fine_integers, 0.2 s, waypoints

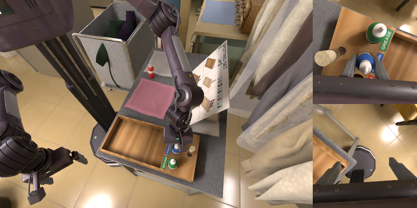R 422 -138 180, 0 0 -100, 0 -100 0, 110. L 539 249 77, 21 -14 -97, -55 -83 0, 37. Base. Camera 671 108 701, -50 25 -83, 52 85 -6
42162,-13781,17975,31404,-1,-36,11000,53918,24869,7697,29145,-8799,3782,3658,0,0,0

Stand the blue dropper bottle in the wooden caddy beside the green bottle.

42142,-13845,17975,31414,-1,-15,11000,53913,24862,7761,29152,-8812,3844,4860,10,-50,-5
